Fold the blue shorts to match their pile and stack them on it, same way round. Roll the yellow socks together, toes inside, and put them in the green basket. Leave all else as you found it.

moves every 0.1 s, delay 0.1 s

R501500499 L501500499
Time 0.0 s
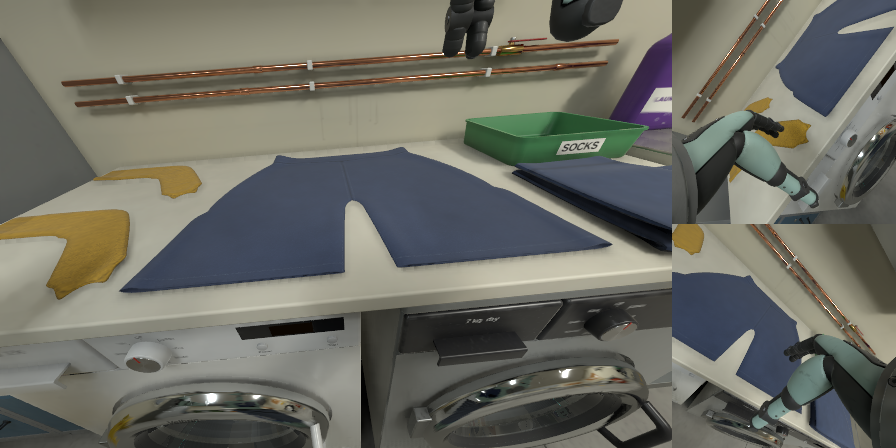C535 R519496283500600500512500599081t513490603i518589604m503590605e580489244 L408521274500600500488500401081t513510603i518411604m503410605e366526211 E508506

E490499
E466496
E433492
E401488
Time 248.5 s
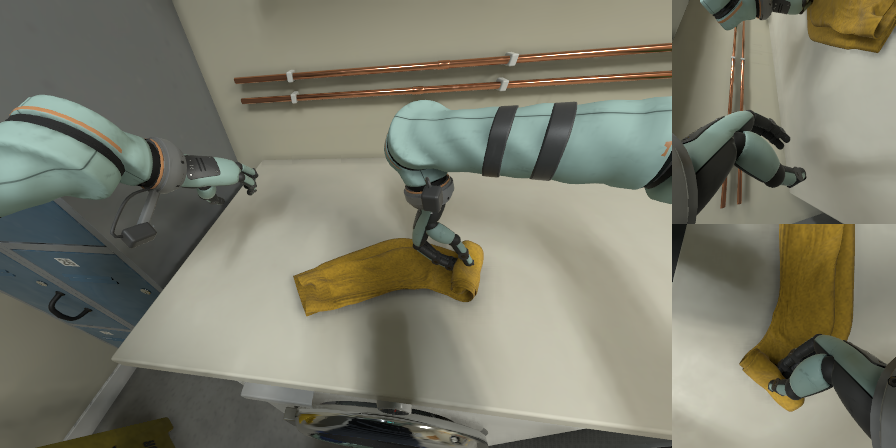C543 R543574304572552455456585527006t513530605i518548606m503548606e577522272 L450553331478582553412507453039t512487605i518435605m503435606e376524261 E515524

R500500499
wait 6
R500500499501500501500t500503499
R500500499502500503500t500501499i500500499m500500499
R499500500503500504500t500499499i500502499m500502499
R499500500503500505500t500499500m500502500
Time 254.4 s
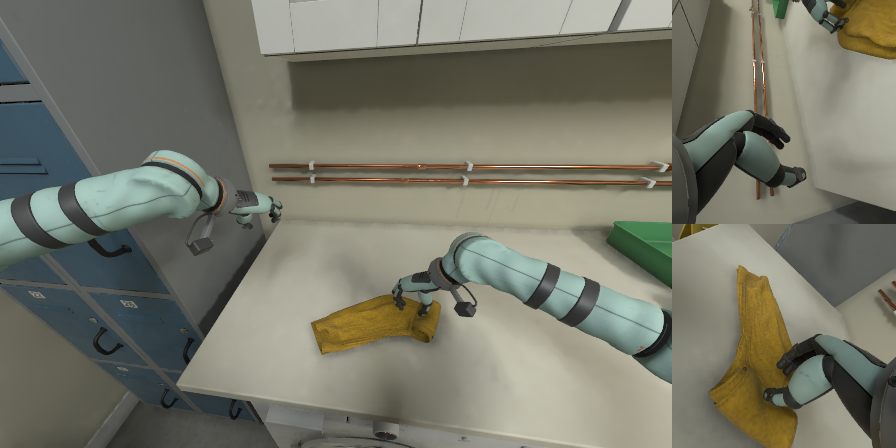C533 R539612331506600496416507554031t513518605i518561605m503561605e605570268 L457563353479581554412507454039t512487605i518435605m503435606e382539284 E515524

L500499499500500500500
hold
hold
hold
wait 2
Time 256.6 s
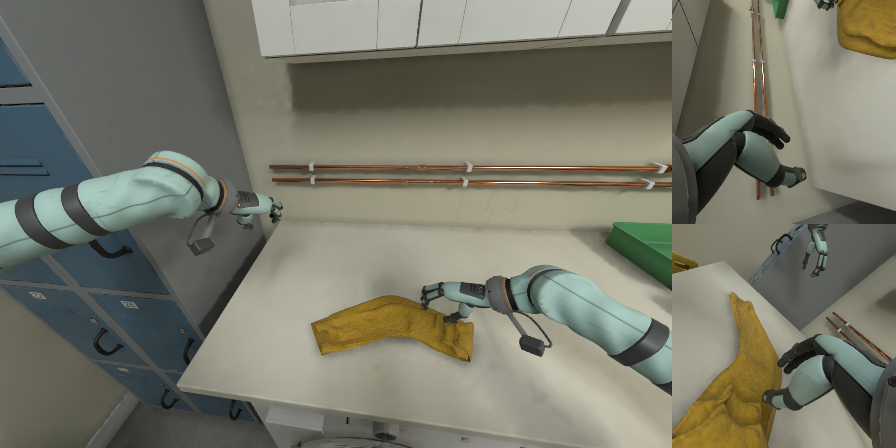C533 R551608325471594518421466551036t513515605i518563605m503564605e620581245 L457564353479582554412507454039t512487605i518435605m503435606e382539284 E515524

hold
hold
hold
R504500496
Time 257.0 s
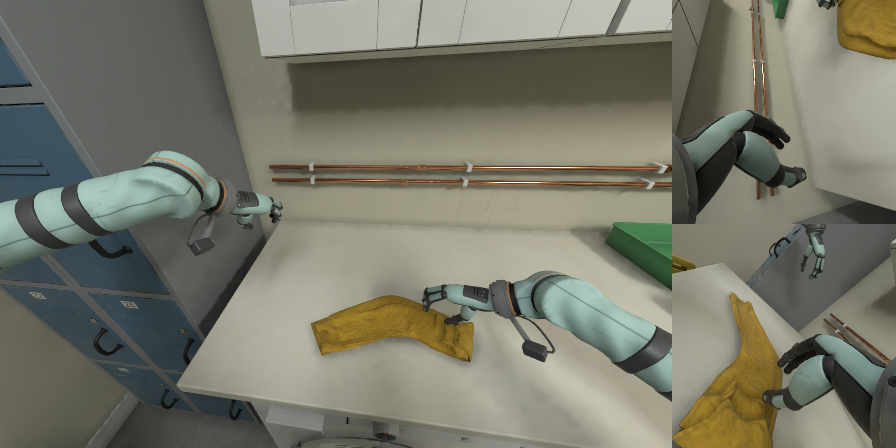C533 R551608324471594519421465551036t513515605i518563605m503564605e620582244 L457564353479582554412507454039t512487605i518435605m503435606e382539284 E515524

R508500493
R511500490499500499500
R514501488499499498500
R516501487499499498500
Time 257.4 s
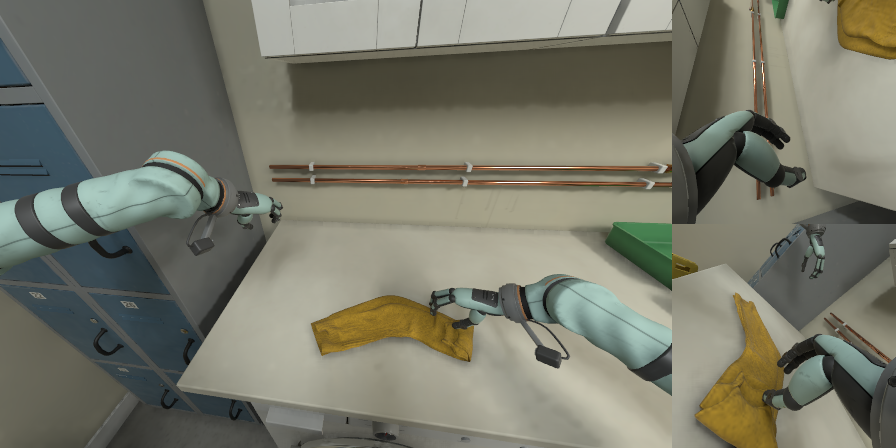C533 R557608320472594518420467550036t513515605i518563605m503564605e622581240 L457564353479582554412507454039t512487605i518435605m503435606e382539284 E515524

R516501488t500501500i500499500m500499500
R514502489499499498500
R511502491498499498500i500499500
R509503493498500498500i500499500
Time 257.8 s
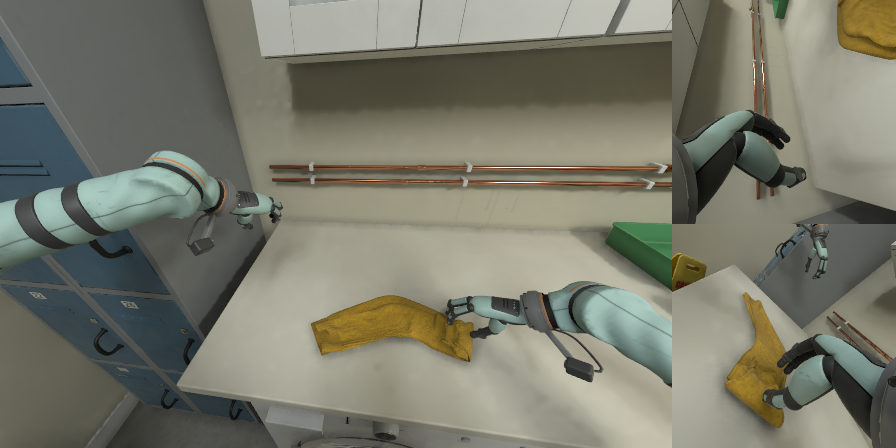C533 R562609316474595516419470550034t513516605i518563605m503563605e625579235 L457564353479582554412507454039t512487605i518435605m503435606e382539284 E515524

R507503495499500498500t500502500i500498500m500498500
R505503496499500498500t500506499i500496500
R505504496499500498500t500502500i500498500
R504505496499500498500t500507499i500496499m500498499
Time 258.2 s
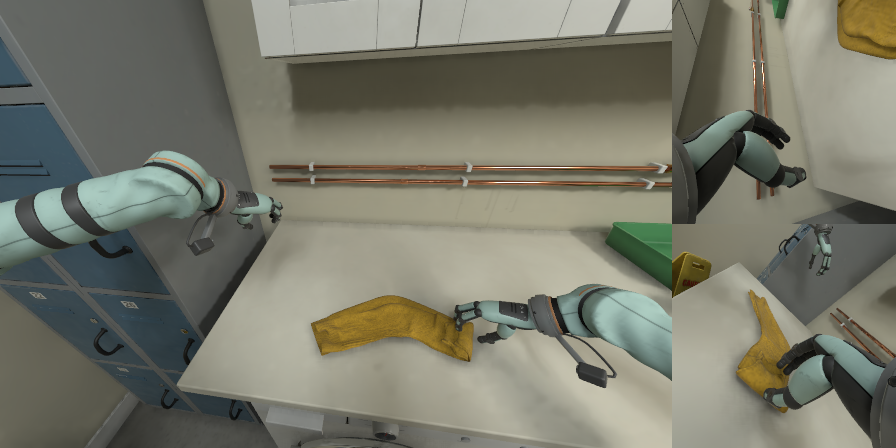C533 R565610314477596514418473551028t513520604i518560605m503561605e626578233 L457564353479582554412507454039t512487605i518435605m503435606e382539284 E515524

R503506497499500498500t501513497i500491498m500495499
R502507498499500498500t500502500i500498500m500499500
R500508499499500498500t500507499i500495500m500497500
R499508499t499493502i500504501m500500501
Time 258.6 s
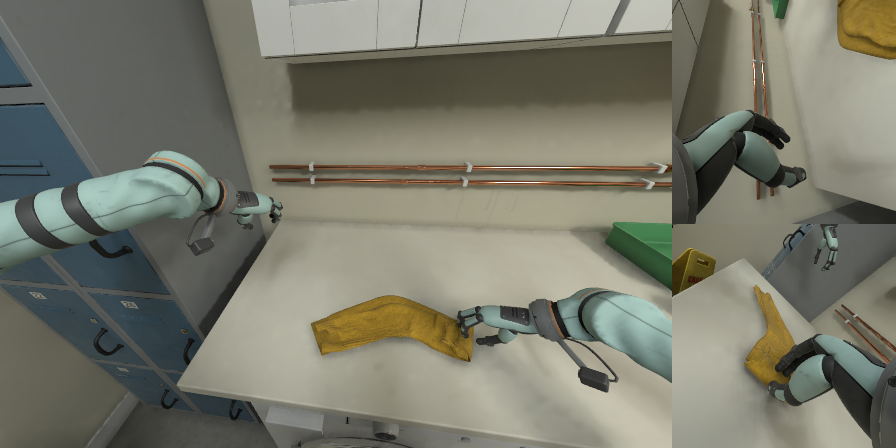C533 R566614314480597512417477551017t513527603i518554605m503558605e626578233 L457564353479582554412507454039t512487605i518435605m503435606e382539284 E515524

R500507499500500499500
R500504499
hold
hold
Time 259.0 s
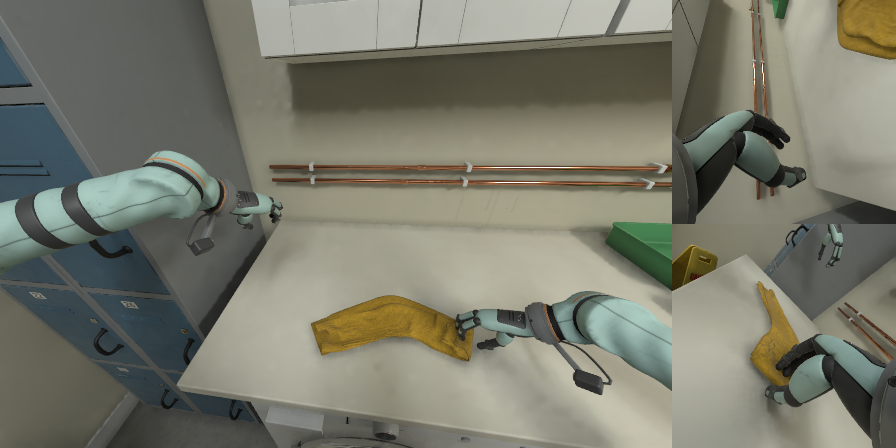C533 R566615314481597512417477551025t512521605i518558605m503558605e626579233 L457564353479582554412507454039t512487605i518435605m503435606e382539284 E515524

hold
Rm501501500
Rt500501500m501499500
R499501500500500501500
Rt500502500i500499501m500497500
R499501499501500502500t501504499i500499500m500499500
R499501500502500503500t501512497i500494499m500497499
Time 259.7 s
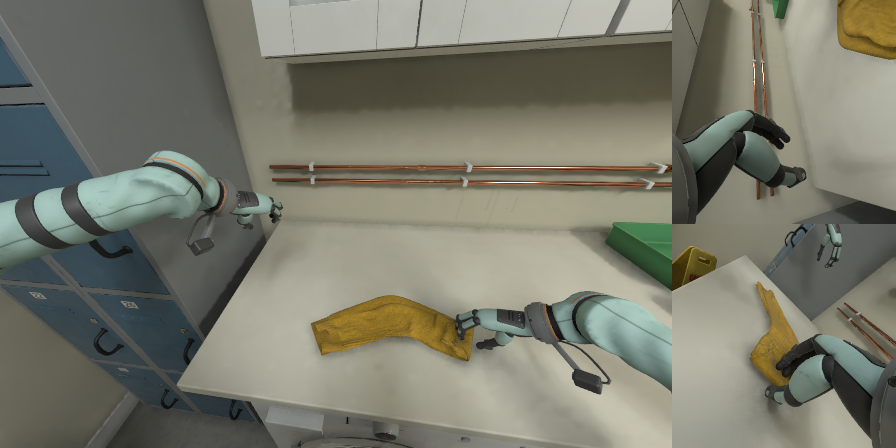C533 R566616314479597513418475551022t512522605i518557606m504556605e626580233 L457564353479582554412507454039t512487605i518435605m503435606e382539284 E515524

R499501500502500502500t502522493i499487496m500493498
R498500500502500502500t502524491i499485495m500492497
R498500500502500503500t503524488i499483493m500490496
R499501500501499503500t503523487i500483492m500491496
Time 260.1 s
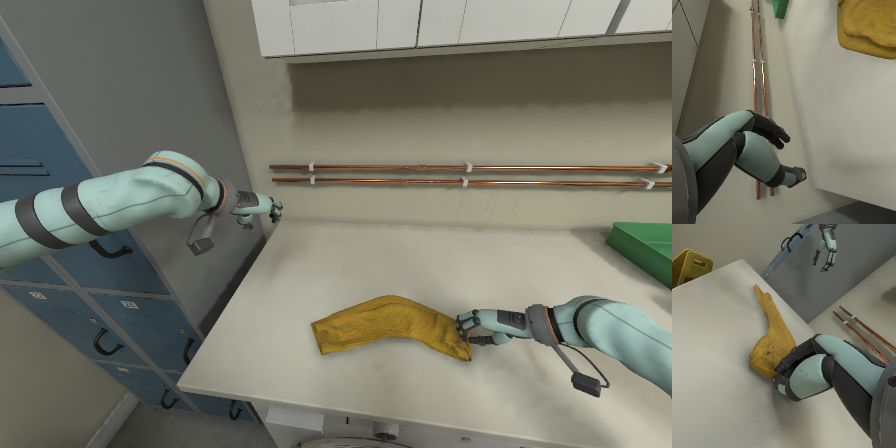C533 R565616314475596515419471550000t513537601i517549603m504550603e625582232 L457564353479582554412507454039t512487605i518435605m503435606e382539284 E515524

R499501500501499502500i500482492m500492497
R499500500502500502500t504523486i501481491
R498500500t505524486i503480491m500492497
R498500500i502479491
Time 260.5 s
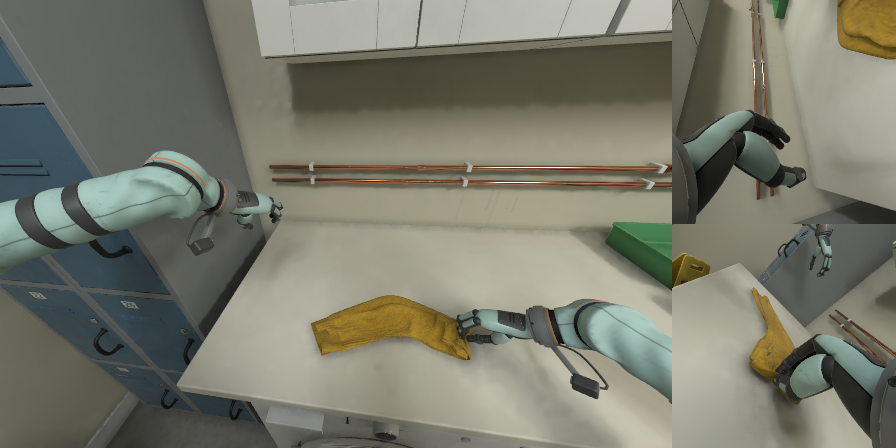C533 R564616315472594517419467549000t513539601i516550604m503548603e625583231 L457564353479582554412507454039t512487605i518435605m503435606e382539284 E515524

R498499500501500501500t504524485i500479490m500492497
R498499500t504525485i500478490m501491497
R498499500i500478489m501491496
R498499500500500501500t504525485
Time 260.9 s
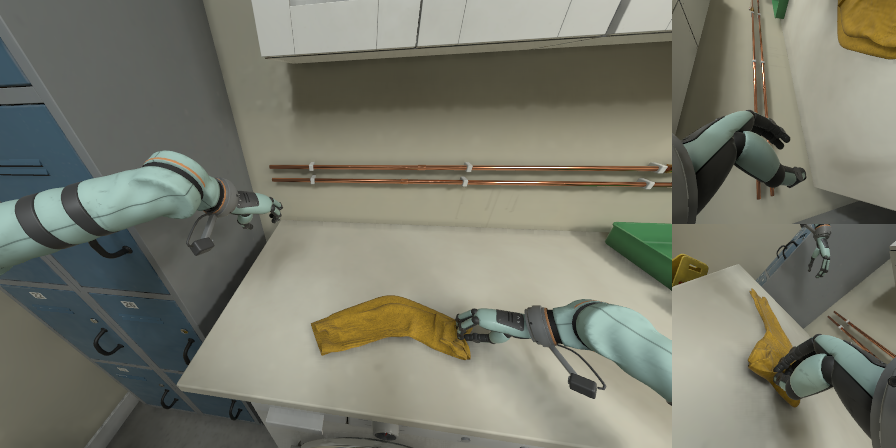C533 R564615315471594518420466549000t513540601i518549604m503547604e624584232 L457564353479582554412507454039t512487605i518435605m503435606e382539284 E515524

hold
Rt504523486i498479490
Rt504522487m501491496
Rt504521488i498480491m501492496
Ri498482491
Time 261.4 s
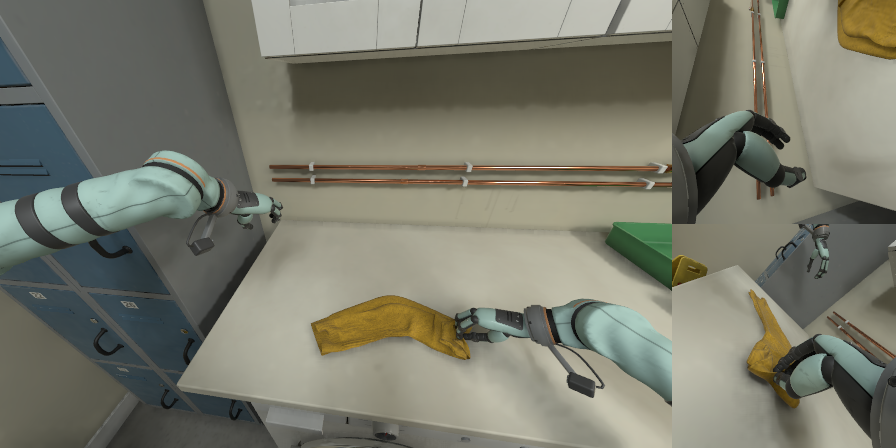C533 R563615315470594518420466549000t513540601i519548605m504547604e624584232 L457564353479582554412507454039t512487605i518435605m503435606e382539284 E515524

Rt503519490i497483492m500493497
Rt502518491i498484493
Rt503516492i498485493
Rt502514494i495490496
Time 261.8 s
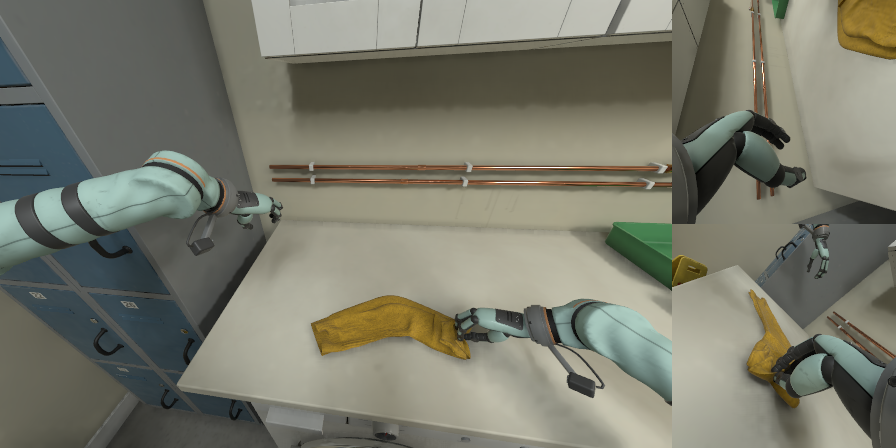C533 R563615315470594518420466549000t513540601i521545604m504547604e624584232 L457564353479582554412507454039t512487605i518435605m503435606e382539284 E515524

Rt502510496i497491497m500494498
Rt503508497i499492497m500495498
hold
Rt502506497i499493497m501495498
R501500499t502503499i500495498m501497499
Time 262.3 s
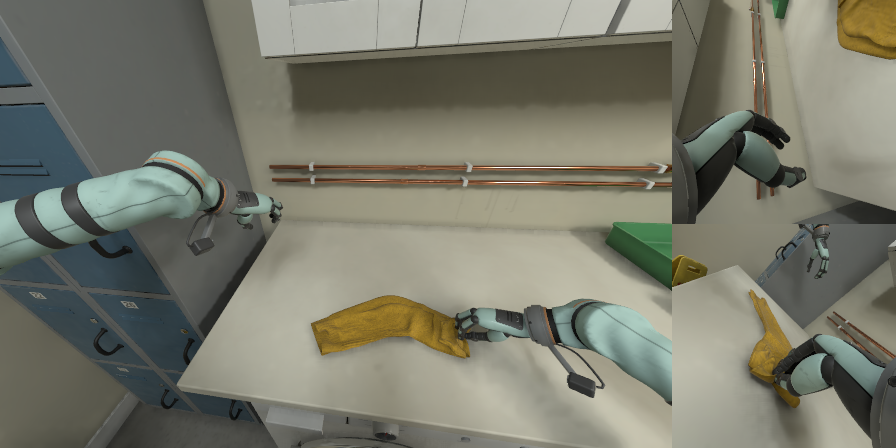C533 R563615315470594518420466549000t511540602i517546605m503547605e624584232 L457564353479582554412507454039t512487605i518435605m503435606e382539284 E515524

Rt502496502i500499500m501500500
R502499498t501489503i500504501m500503500
R503499497m500502500
R503499498t502487501i500506500m500505500
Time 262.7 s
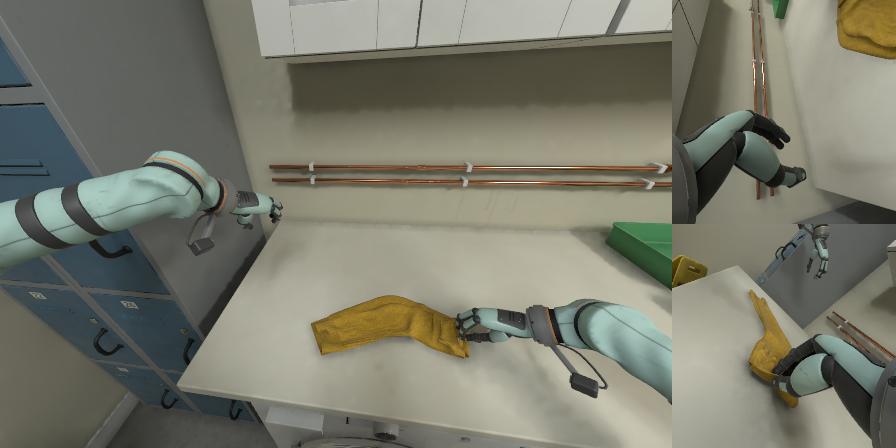C533 R564615315470594518420466549004t512532604i518548605m503549605e625584231 L457564353479582554412507454039t512487605i518435605m503435606e382539284 E515524

R502499498t501495500i500502500m500501500
Rt500494500i500505500m500505500
R501500498501500499500t500499500i500502500m500502500
Rt500496500i500505500m500505500
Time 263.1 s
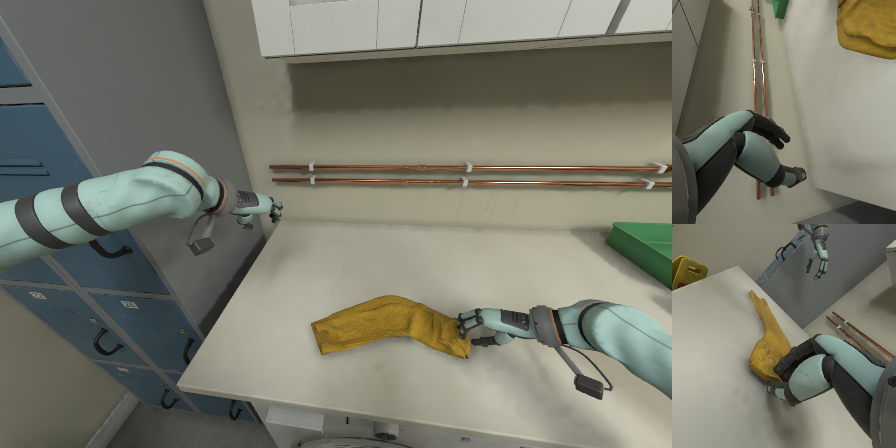C533 R565614314471594518420466549015t513525604i518553605m503553605e625583230 L457564353479582554412507454039t512487605i518435605m503435606e382539284 E515524

R501499499t500499500i500502500m500502500
R500499499499501499500t500495500i500505500m500505500
R500500500499501498500t500498500i500502500m500502500
R499500500499500497500t500494500i500505500m500505500
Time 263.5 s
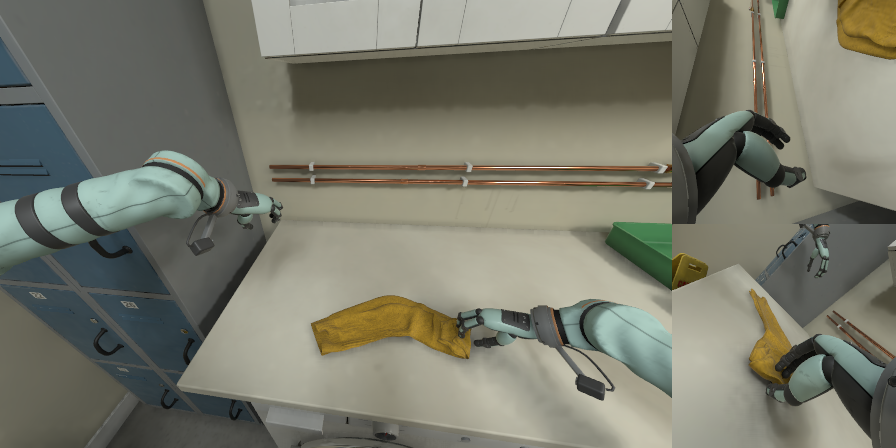C533 R565614315473595517419468550023t513522604i518557605m503557605e625582230 L457564353479581554412507454039t512487605i518435605m503435606e382539284 E515524

R498500500498500497500t500498500i500501500m500501500
R498500500498500497500t500494500i500505500m500505500
R498499500498500496500t500498500i500501500m500501500
R497501500497500495500t500496500i500505500m500505500
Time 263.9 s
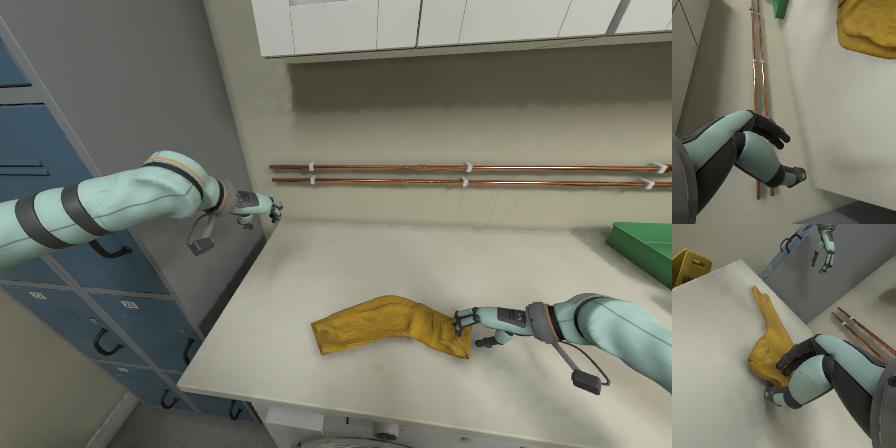C533 R565614315478596515418473551031t513518604i518561605m503561605e625580233 L457564353479582554412507454039t512487605i518435605m503435606e382539284 E515524

R497502500496500494500t500497500i500503500m500503500
R498503500496499493500
R498503500496500494500
R499502500498500496500
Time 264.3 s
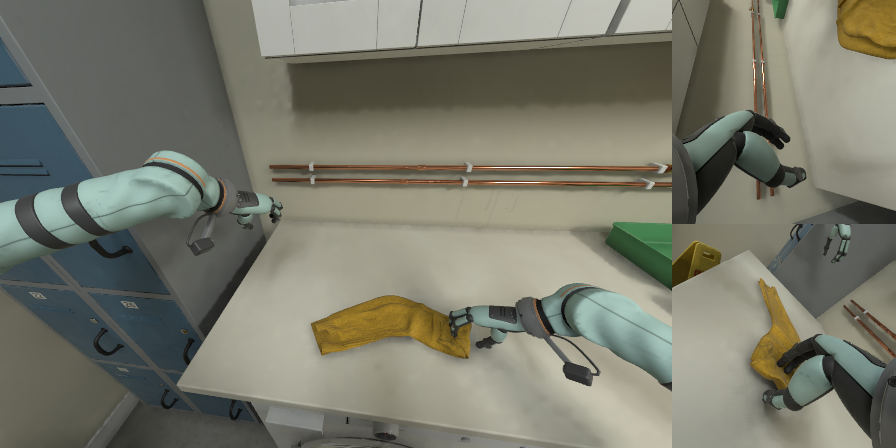C533 R564616315488599508416485552036t513515604i518564605m503563605e625577237 L457564353479582554412507454039t512487605i518435605m503435606e382539284 E515524

hold
R500501499500500500500
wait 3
R499500500t500501500i500499500m500499500
R499500500500500501500t500503500i500497500m500497500
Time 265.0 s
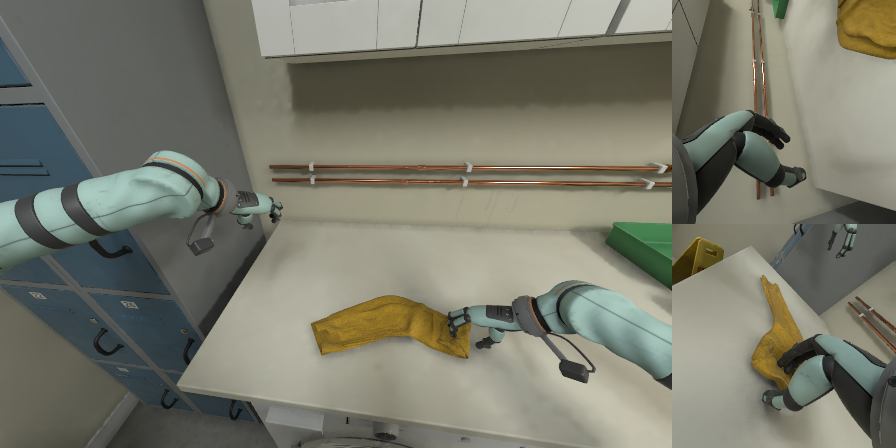C533 R564616315488599508416486552036t513515604i518564605m503563605e624577238 L457564353479582554412507454039t512487605i518435605m503435606e382539284 E515524

R498501500501500502500t500506500m500499500
R498501500501500502500t501516497i499491498m500496499
R498501500501500502500t500503500i500497500m500497500
R498501500501500502500t501508498i500493499m500496500
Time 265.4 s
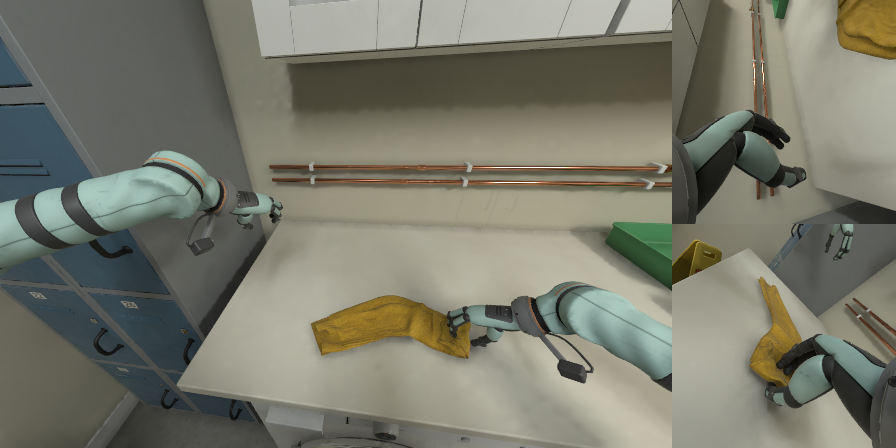C533 R563616316485598509416482552020t513525603i518557604m503559604e624578238 L457564353479582554412507454039t512487605i518435605m503435606e382539284 E515524

R498500500501500502500t502516495i500487497m500493499
R498500500501500502500t504530486i499479492m501488496
R498501500501500502500t503529485i499480491m501488495
R499501500502500503500i499483493m500490497
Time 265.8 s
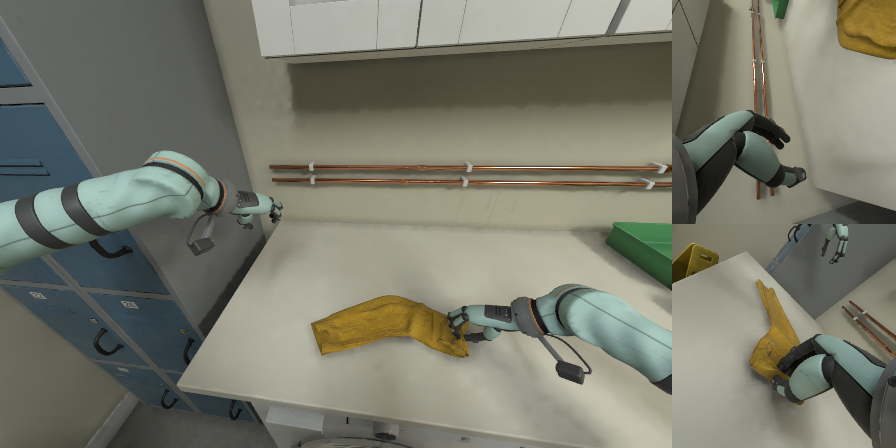C533 R562616316481598511417478551000t514537600i518549603m504550602e624580237 L457564353479582554412507454039t512487605i518435605m503435606e382539284 E515524

R499500500502500503500t503521488i499482492
R498500500502500503500t503522488i498481492m500493498
R498500500502500503500t503522488i498480491m500492497
R499499500502500503500t503523487i497479490m501492497
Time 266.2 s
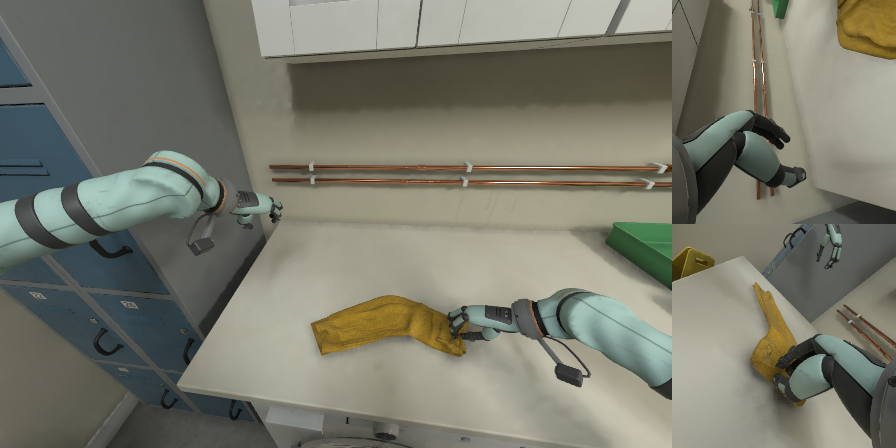C533 R561616317477596513418474551000t514538600i520549604m503548603e624582236 L457564353479582554412507454039t512487605i518435605m503435606e382539284 E515524

R498499500502500503500t503523487i496478490m501491497
R498500500502500503500t503524486i498477489m501491496
R499500500502500502500
R499500500501500502500t504525485i498476488m500490496
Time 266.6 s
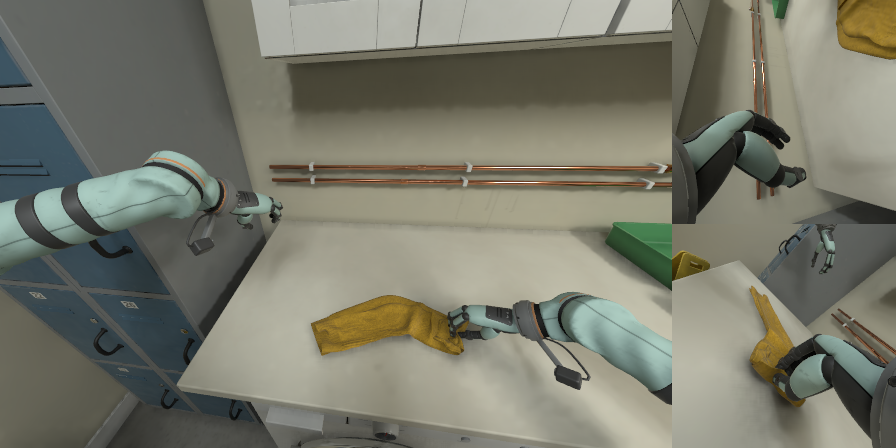C533 R561615317473595516419468550000t513538601i517549605m504547603e623583235 L457564353479582554412507454039t512487605i518435605m503435606e382539284 E515524

Rt504524486i499477489
R499500499
Rt503523488i499478490m500491496
Rt503520490i499480491m500492496
Rt502517492i499482492m500493497
Rt502514494i499484494m500494498
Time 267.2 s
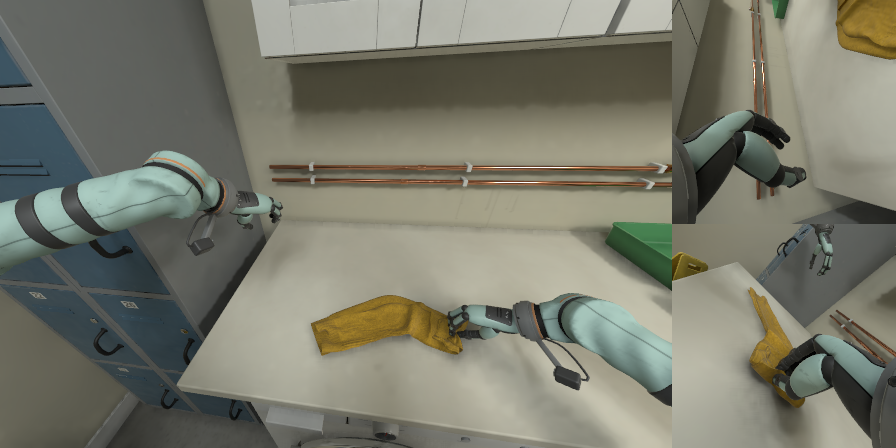C533 R560615317472595516419468550000t514538602i519549606m504547604e623584235 L457564353479582554412507454039t512487605i518435605m503435606e382539284 E515524

Rt501511496i498487495m500495498
Rt500509497i496489496m500496498
Rt500506499i499491497m500497499
Rt500503499i499492497m500498499
R499499500499500498500t501513494i499486494m500495497
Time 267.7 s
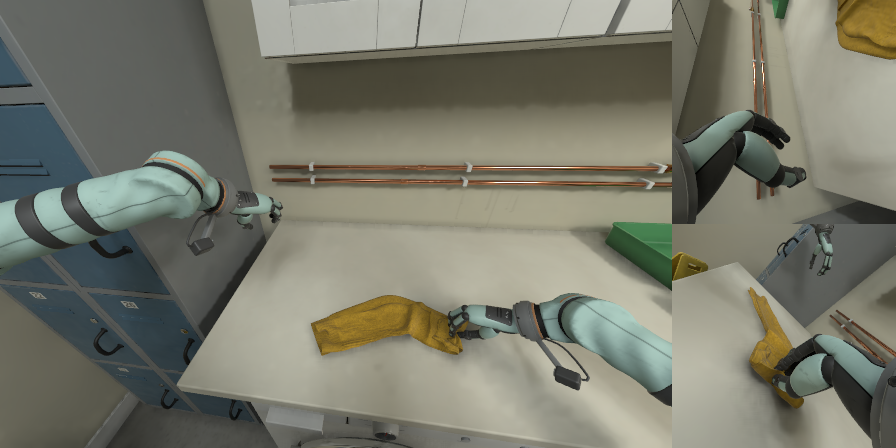C533 R560615317472595516419468550000t513537603i518549606m503547605e623584235 L457564353479582554412507454039t512487605i518435605m503435606e382539284 E515524

R499498500498500496500t503524486i498477489m501490495
R498496500496500493500t505530481i497474486m501488494
R497494500494500490500i497474486
R497493501494500489500
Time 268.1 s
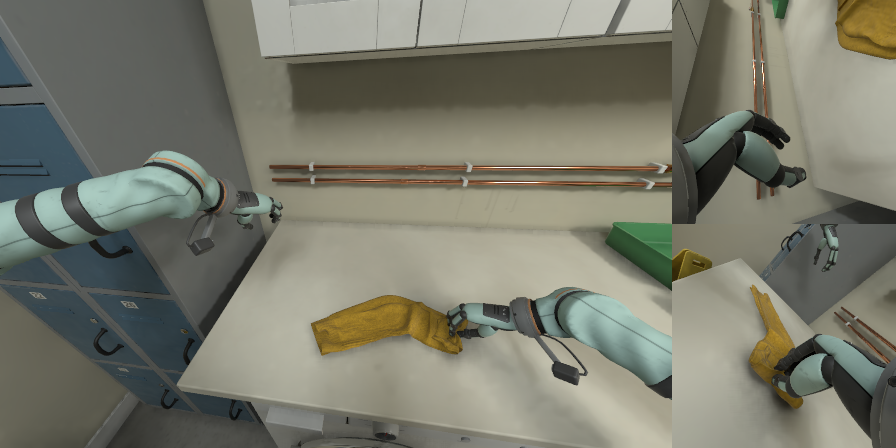C533 R560614317480597512417477551000t514537603i519548606m504546605e623579240 L457564353479581554412507454039t512487605i518435605m503435606e382539284 E515524

R497494501493500488500
R497495501492500487500m501488494
R496495502493500487500i497473486
R496495502493500488500t504530481
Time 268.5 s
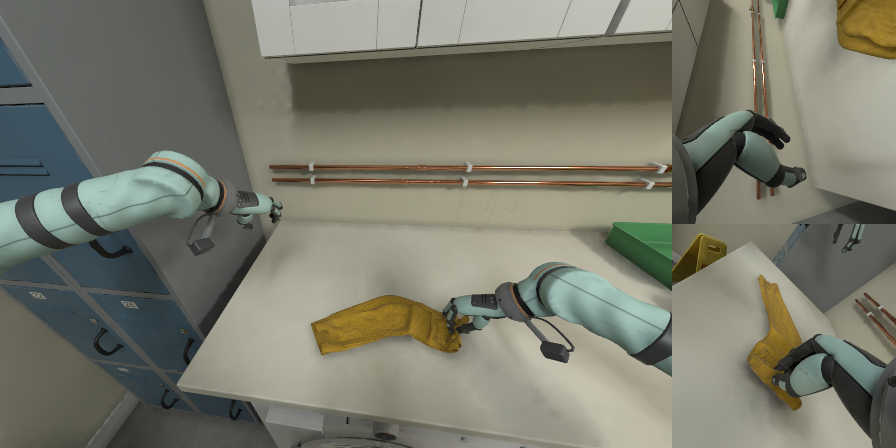C533 R559612318499600501415499552000t514537603i518548606m505546605e621571248 L457564353479581554412507454039t512487605i518435605m503435606e382539284 E515524

R496496501492500488500m498488493
R496496501492500487500t503531480
R496496501493500487500m497487493
R496497501493500488500
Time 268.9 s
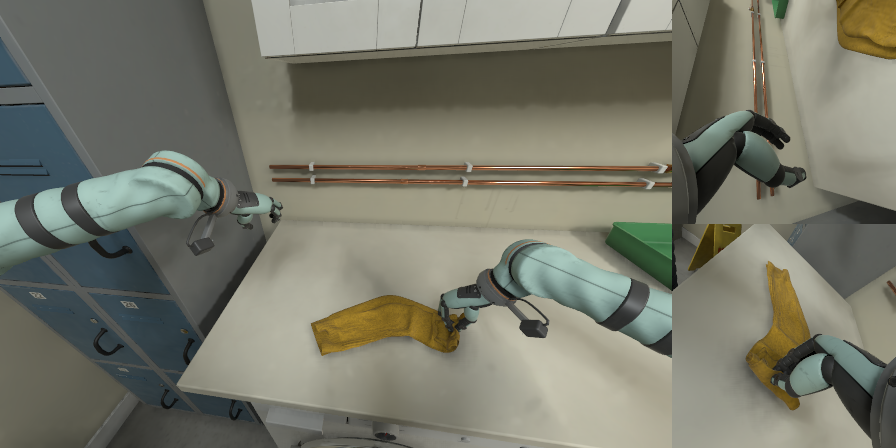C533 R558610319518598489417521551000t515537603i519547606m506545605e616564258 L457564353479581554412507454039t512487605i518435605m503435606e382539284 E515524

R497498501493500488500
R497498501494500490500m496488493
R497499501496500493500
R499500500498500495500
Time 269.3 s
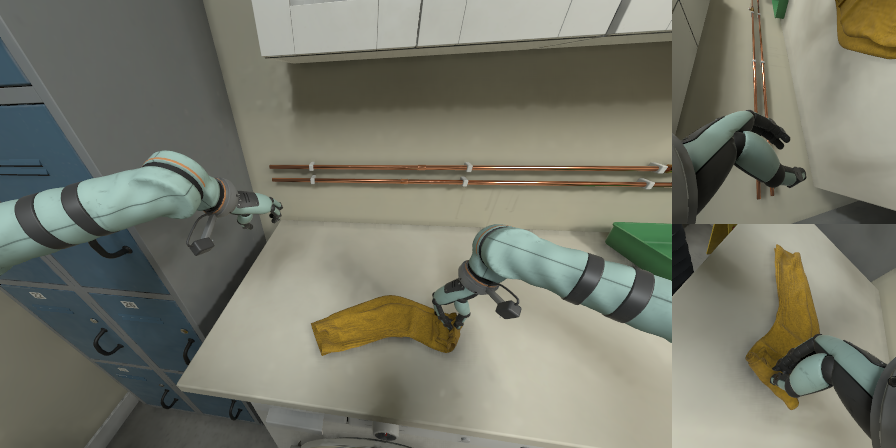C533 R558609319533592479422539548000t515537603i520547606m508545605e610559265 L457564353479582554412507454039t512487605i518435605m503435606e382539284 E515524

Ri496474485
hold
hold
R496497501
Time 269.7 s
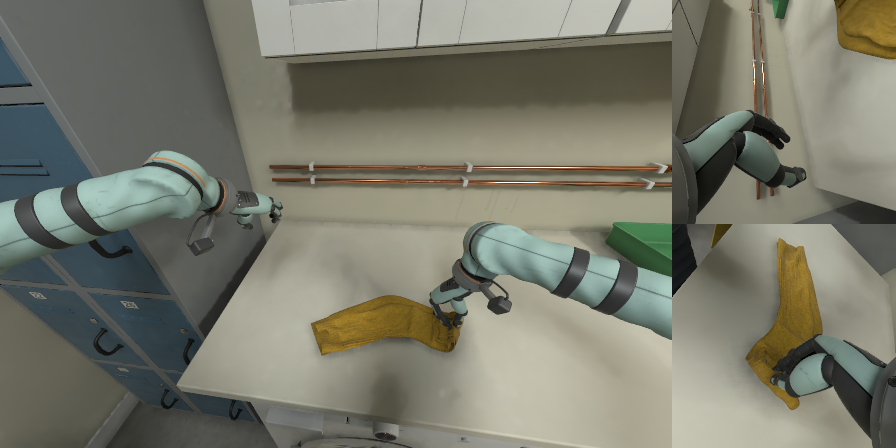C533 R557609319536591478423542548000t515537603i519547606m507545605e609558266 L457564353479582554412507454039t512487605i518435605m503435606e382539284 E515524

R492495503499499500500
R490494505
R489495506499500499500
R490497505498500497500
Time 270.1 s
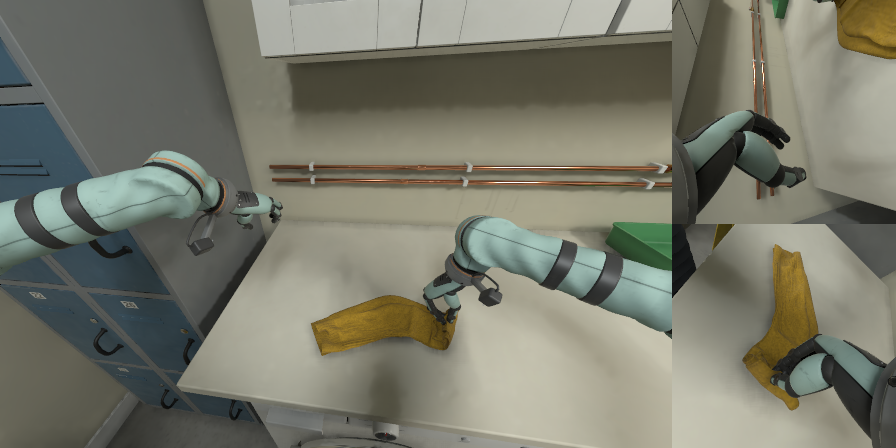C533 R553606322537590477423544547000t515537603i519547606m507545605e606557269 L457564353479582554412507454039t512487605i518435605m503435606e382539284 E515524

R490499504498500495500
R491500504497500494500
R492500504497500494500
R494501503497500495500
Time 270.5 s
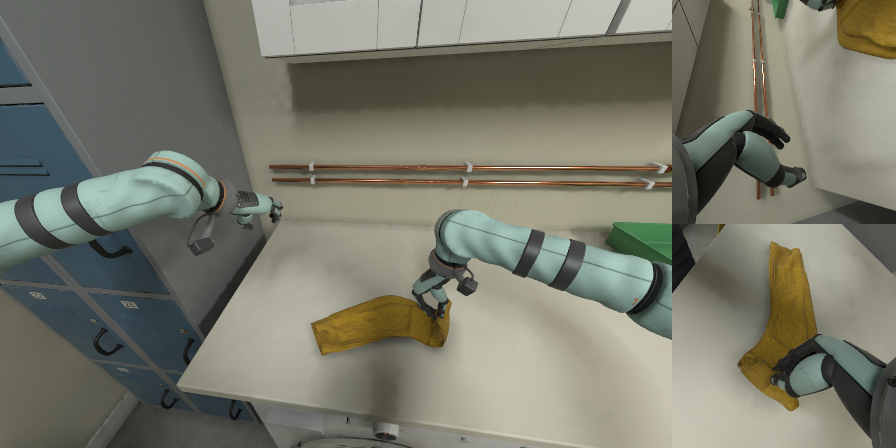C533 R549606324544585473427552544000t515537603i519547606m507545605e598554275 L457564353479582554412507454039t512487605i518435605m503435606e382539284 E515524

R495501502497500495500
R496501501498500495500
R498501501498500496500
hold
